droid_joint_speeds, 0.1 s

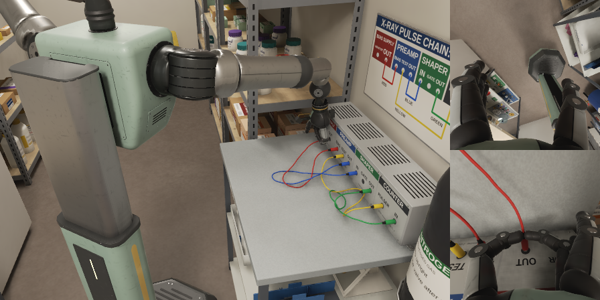R joints 76 30 -96 35 -68 -2 60, 678 -404 47, 9 -7 -99, 80 61 3, 1, tips 0 -12 129, 23 88 140, 0 6 131, -23 87 140. L joints -11 123 19 134 -69 26 -123, 373 358 327, 0 0 -100, 0 -100 0, 126, tips 0 76 145, 23 -74 147, 0 -74 147, -23 -74 147. Torso joints 803. Camera -593 -688 819, 73 42 -54, 47 -88 -4

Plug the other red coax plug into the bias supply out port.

[0.01, -0.13, -0.06, -0.32, 0.02, 0.13, -0.16, 1.00, 0.000, 0.000, 0.000, 0.000, 0.000, 0.000, 0.000, 0.000, 0.000, 0.000, 0.000, 0.000, -0.02, 0.01, 0.01, -0.02, 0.01, 0.00, 0.00, 0.00, 0.000, 0.000, 0.000, 0.000, 0.000, 0.000, 0.000, 0.000, 0.000, 0.000, 0.000, 0.000, 0.000]
